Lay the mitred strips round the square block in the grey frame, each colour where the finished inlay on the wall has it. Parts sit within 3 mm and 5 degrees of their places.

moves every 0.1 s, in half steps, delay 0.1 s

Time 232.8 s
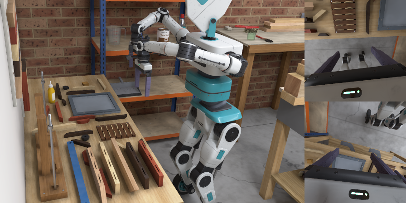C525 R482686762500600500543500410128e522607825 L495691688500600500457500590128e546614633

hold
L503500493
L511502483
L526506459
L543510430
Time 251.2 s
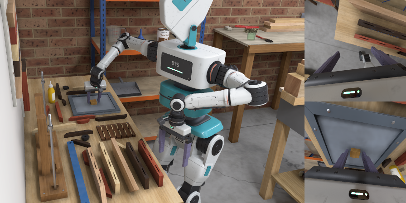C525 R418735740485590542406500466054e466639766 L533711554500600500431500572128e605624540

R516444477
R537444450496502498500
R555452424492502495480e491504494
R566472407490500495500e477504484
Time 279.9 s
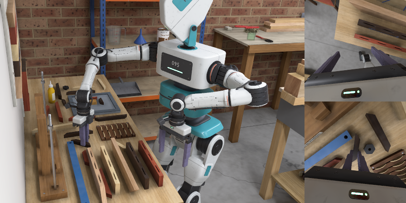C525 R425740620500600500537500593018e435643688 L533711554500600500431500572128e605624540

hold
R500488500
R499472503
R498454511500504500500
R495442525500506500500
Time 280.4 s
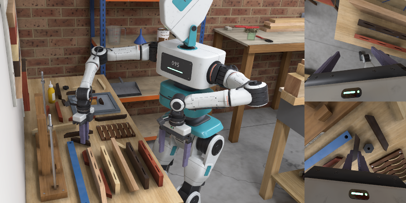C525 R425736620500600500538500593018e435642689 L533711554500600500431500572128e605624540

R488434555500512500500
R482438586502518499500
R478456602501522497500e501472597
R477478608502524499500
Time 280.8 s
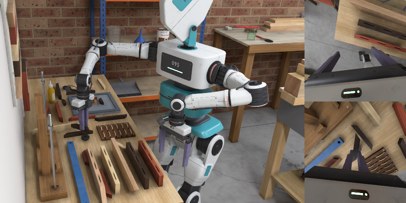C525 R421721637500600499550500587018e434633709 L533711554500600500431500572128e605624540

R476492611502524499500
R476498611502524499500
R475500609500524500500
R475502609500522500500
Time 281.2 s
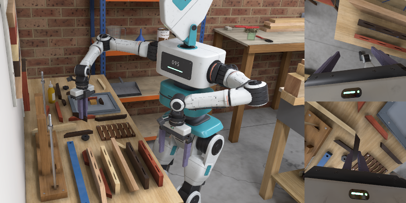C525 R417720658500600500563500578018e437633725 L533711554500600500431500572128e605624540

R475500609502522499500
R475500609503524501500
R475500609503524501500
R475500609500524500500
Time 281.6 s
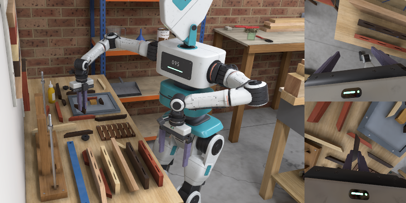C525 R411721683500600500576500565018e446635744 L533711554500600500431500572128e605624540

R475502609500524500500
R475504609502524499500e547514551
R475506609503524501500e546514542
R477508608501522502500e543514537
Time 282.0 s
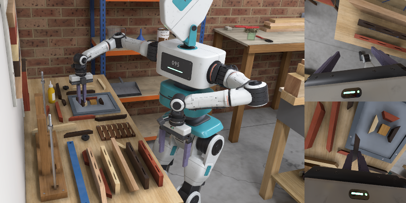C525 R405721710500600500588500548018e459638760 L533711554500600500431500572128e605624540

R476510603500522500500e536510529
R478512595500520500500
R485508565503514501500
R491504534503508501500
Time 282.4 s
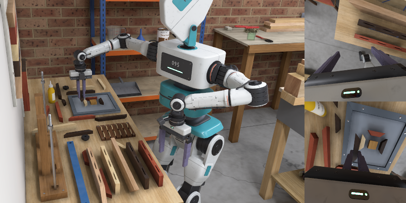C525 R401723729500600499594500535018e465640765 L533711554500600500431500572128e605624540

R495500515
hold
R500500500
hold
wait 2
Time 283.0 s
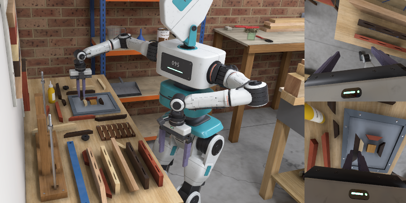C525 R400724731500600500594500534018e465640765 L533711554500600500431500572128e605624540

hold
R502500499
hold
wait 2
R500518500500502500500
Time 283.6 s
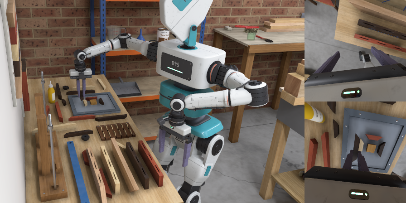C525 R401724731500600500594500534018e465640765 L533711554500600500431500572128e605624540

R499534503
R501542502
R504540502
R512528504
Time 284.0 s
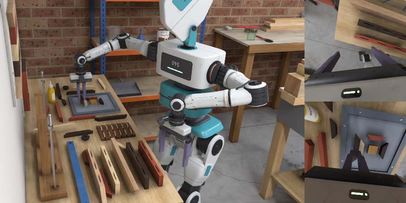C525 R401731731500600500594500533018e464639764 L533711554500600500431500572128e605624540

R522514507498500501500
R525504510
R524500508
R516500506
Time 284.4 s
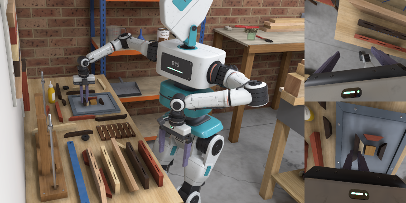C525 R405734733500600500594501533018e467640766 L533711554500600500431500572128e605624540

hold
R491500497
R477502491
R475510490
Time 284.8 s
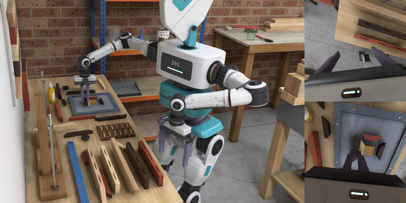C525 R405734733500600499594500533018e468640767 L533711554500600500431500572128e605624540

R481516493501500502516
R491514497
R497508499500500500500
hold
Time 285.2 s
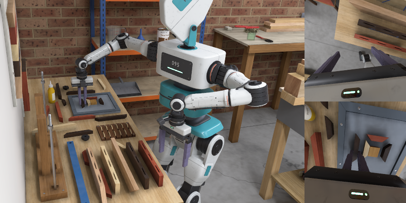C525 R402737732500600500594500533018e463639763 L533711554500600500431500572128e605624540

hold
hold
hold
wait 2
R500488500
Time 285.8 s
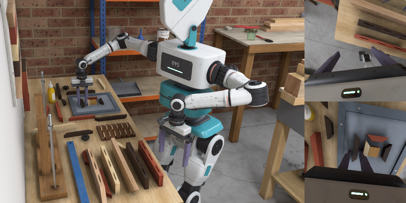C525 R402737732500600500594500533034e463639763 L533711554500600500431500572128e605624540

R502472499
R502456489500498500500e513506508
R506444472500492500500e513508508
R513442439499482503500
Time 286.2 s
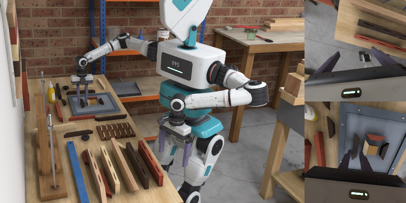C525 R402731731500600500594500534034e465640765 L533711554500600500431500572128e605624540

R520450406498474504466
R523470388498470504500
R524488382498468504500
R524498379497466502500
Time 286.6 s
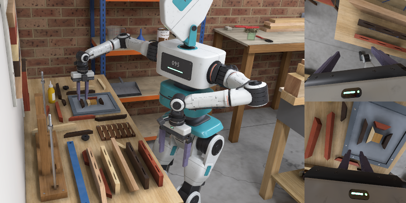C525 R406721713497600498587503550034e463639763 L533711554500600500431500572128e605624540

R525500381497466502500
R525500381495466503500
R525500381495466503500
R524500379495468503500e450486430
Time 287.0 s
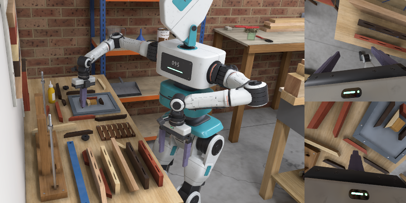C525 R411720686495600496571507570000e452637752 L533711554500600500431500572128e605624540

R524500379495468503500e453484423 Le500498500
R524500379495466503500e457486418
R523498380494466502500
R525498381494466502500
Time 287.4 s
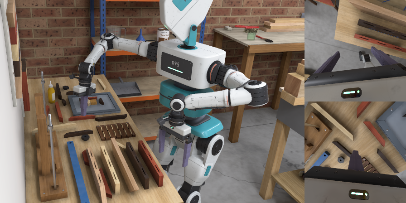C525 R417721660494599491550510586000e441634735 L533711554500600500431500572128e605624540

R525500381494466502500
R525500381494468502500
R524500379494468502500e486500402
R524500382494466502500e493502402
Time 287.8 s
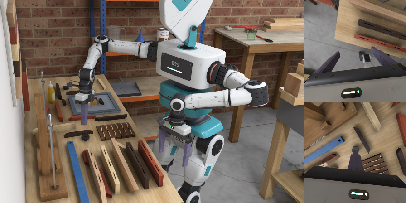C525 R422720633496599487527514595000e435634714 L533711554500600500431500572128e605624540

R523500380494466502500e501504399
R524502379493468500500
R524500379493468500500
R524502382493466500500
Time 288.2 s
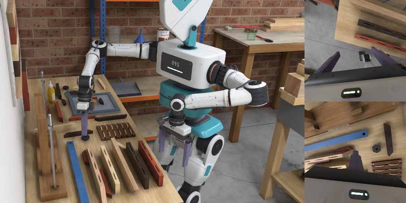C525 R428721603501598482499518598000e436636685 L533711554500600500431500572128e605624540

R524506382493466500500
R521506386494468502500
R519506397494472502500
R514504426496480500500
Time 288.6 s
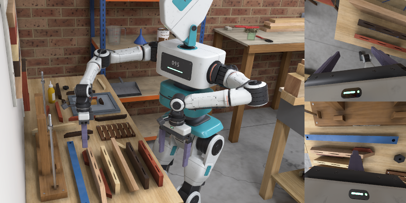C525 R434722578506598479474522594000e446642662 L533711554500600500431500572128e605624540

R505504461496490500500
R499500484
R498500497498500501500
hold
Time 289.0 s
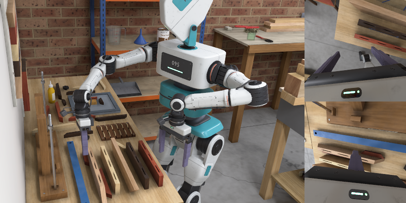C525 R435722570508597477468524592000e450643656 L533711554500600500431500572128e605624540

hold
hold
hold
R498508501
R500516500
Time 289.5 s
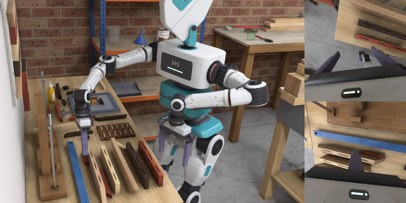C525 R435722570508597477468524592000e449643657 L533711554500600500431500572128e605624540

R501532502
R501546502
R500554500
R500554500
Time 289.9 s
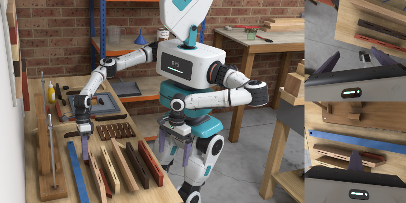C525 R435731570508597477468524592000e450647656 L533711554500600500431500572128e605624540

R500546500
R500534500
R498520504
R495508508
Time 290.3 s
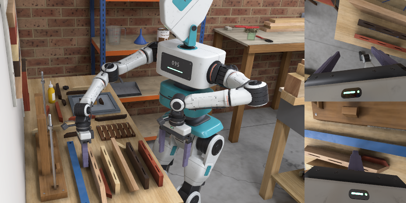C525 R435740570508597477468524592000e453653654 L533711554500600500431500572128e605624540

R493502519
R491500530
R485500539
R485500543
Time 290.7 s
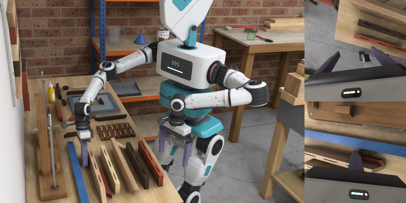C525 R434740575508597477468524592000e450653658 L533711554500600500431500572128e605624540

R486500545502500499500
R486500545
R486500545
R485500543
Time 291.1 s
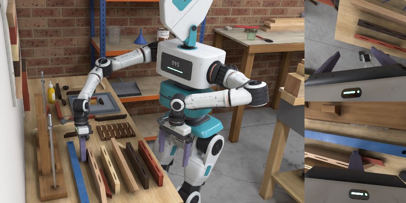C525 R430740585508597477468524592000e444651668 L533711554500600500431500572128e605624540

R487500539
R490500535
R492500524
R496500512
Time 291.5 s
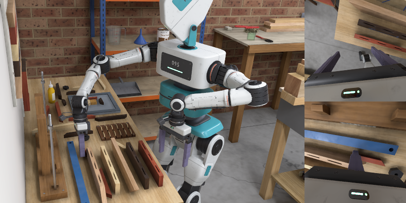C525 R427740593508597477468524592000e439650677 L533711554500600500431500572128e605624540

R499494503
R502488499
R501472497
R499456498
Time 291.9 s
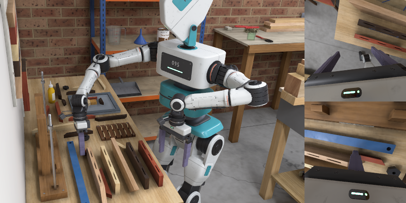C525 R427737593508597478468524592000e439648678 L533711554500600500431500572128e605624540

R499444498
R502442499
R502450499e495468508
R500464500500498500534
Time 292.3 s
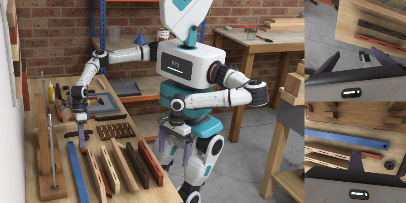C525 R427726593508597477468524592000e438644679 L533711554500600500431500572128e605624540

R499482503503492501500
R499496506503484501500
R496500512504468502500
R496502519507450503500
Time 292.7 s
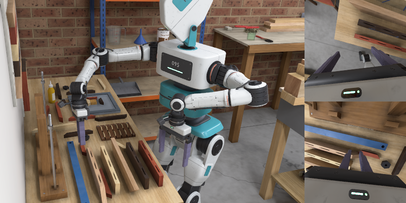C525 R427723594509597480459522589034e437641679 L533711554500600500431500572128e605624540

R495502522508440505500
R494502523507436507500
R495502525507434507500
R495500525505434508500
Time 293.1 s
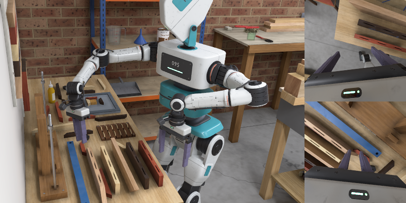C525 R426723599512599490423516562034e438641677 L533711554500600500431500572128e605624540

R495500525504434509500
R495502525504434509500
R495502525504434509500
R494502523502434511500
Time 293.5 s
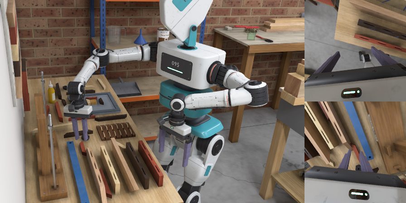C525 R425724605508600498402508517034e438641677 L533711554500600500431500572128e605624540

R494500523499438510500
R497500521498444508500
R497500514499460506500
R498502508499478503500
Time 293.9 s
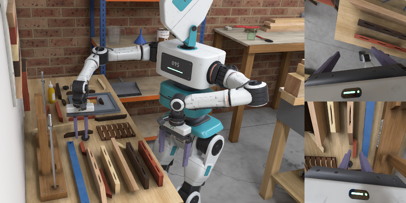C525 R424724609501600500404501473034e437640681 L533711554500600500431500572128e605624540

R499502503501490502500
hold
R500500500
hold
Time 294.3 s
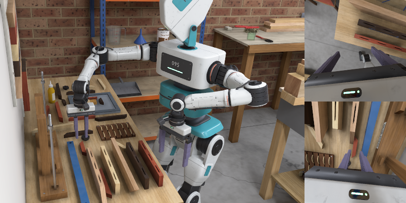C525 R423724610500600500406500466034e437639682 L533711554500600500431500572128e605624540

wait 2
R503518498
R505538497499500498500e503512493
R505554497
R503558498
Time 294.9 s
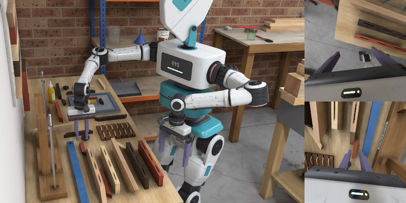C525 R424729610500600500406500467034e437642680 L533711554500600500431500572128e605624540

R503552498
R499536498500500500466
R500520500
R502510499
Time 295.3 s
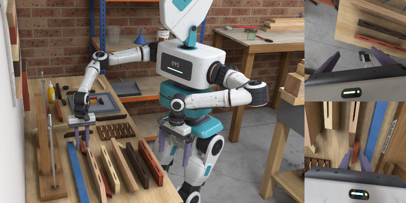C525 R424739609501600500406501466034e438646679 L533711554500600500431500572128e605624540

hold
hold
hold
hold
R500488500
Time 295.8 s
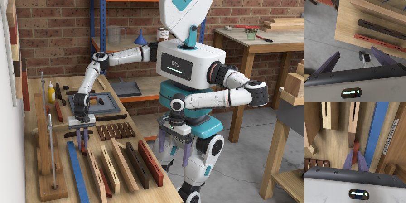C525 R424740609501600500406501466018e438647678 L533711554500600500431500572128e605624540

R500472500
R500452500
R499438503
R499432513
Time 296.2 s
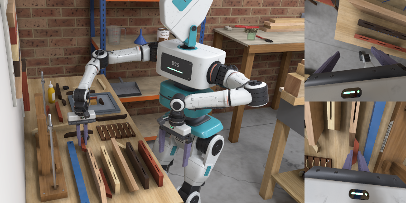C525 R425732609500600500406500466018e438644680 L533711554500600500431500572128e605624540

R502432529
R505436563
R507444596
R509466616
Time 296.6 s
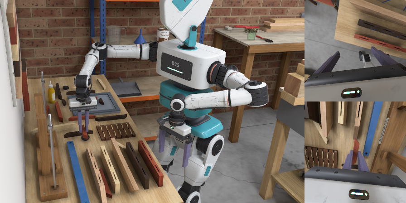C525 R425718619500600500406500466018e435636690 L533711554500600500431500572128e605624540

R508488623
R511500627e513490623
R512502626
R511502624
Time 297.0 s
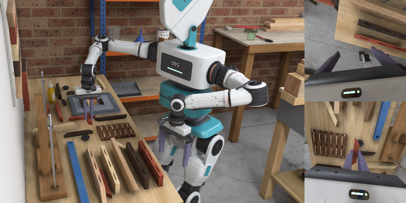C525 R427715646500600499406500466018e435633716 L533711554500600500431500572128e605624540

R510502625
R510502625
R510500625
R510500625
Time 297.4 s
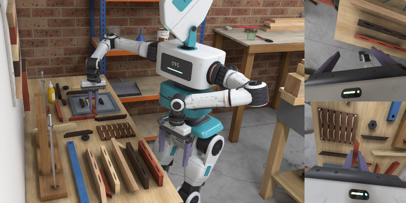C525 R430715673500600499406500466018e445635743 L533711554500600500431500572128e605624540

R510500622
R510502622
R508502623
R510504622
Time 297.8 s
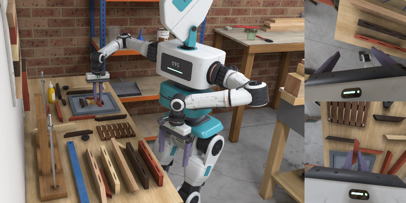C525 R432715700500600499406500466018e464639764 L533711554500600500431500572128e605624540

R511510624502502499500e602514551
R508518623e601512542
R509528620e594506532
R510532618e581502522
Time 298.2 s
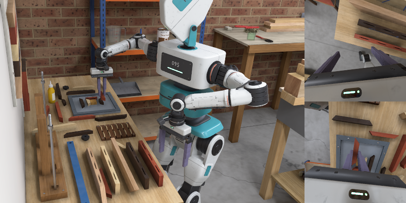C525 R434718728501600499406500467018e487642776 L533711554500600500431500572128e605624540

R508530607e564498514
R506520575e540498507
R504512540
R501506516
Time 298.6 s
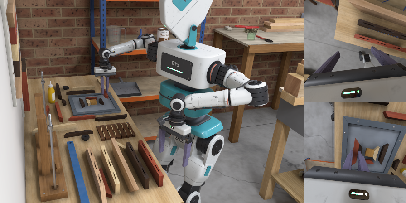C525 R436724748501600500406501467018e502642780 L533711554500600500431500572128e605624540

hold
hold
hold
R497514499
R496532500499500503500
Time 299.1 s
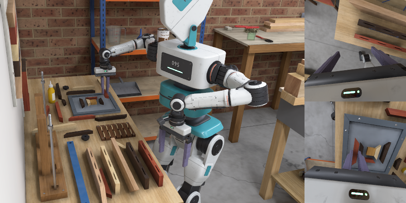C525 R436724749501600500406501467018e502642780 L533711554500600500431500572128e605624540

R496540500
R494540499e489510498
R487528494e481512496
R477514491e475508495
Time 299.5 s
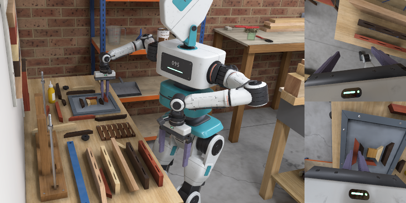C525 R434733748500600500406500467018e499644779 L533711554500600500431500572128e605624540

R475504490e472504494
R477500491
R485500495
hold
